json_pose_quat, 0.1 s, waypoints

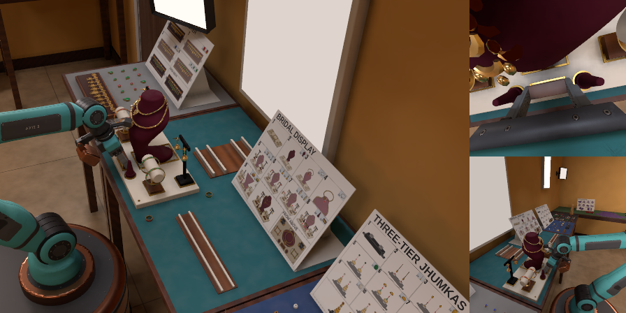R 311 144 44, 39 14 -91, 34 -94 0, 65. Camera 473 -1267 1125, 12 79 -60, 99 -11 6
{"arm": {"position": [0.311, 0.144, 0.044], "rotation": [0.036, -0.963, -0.169, -0.207], "gripper": 0.065}}

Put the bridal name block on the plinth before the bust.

{"arm": {"position": [0.311, 0.144, 0.043], "rotation": [0.036, -0.963, -0.167, -0.207], "gripper": 0.076}}
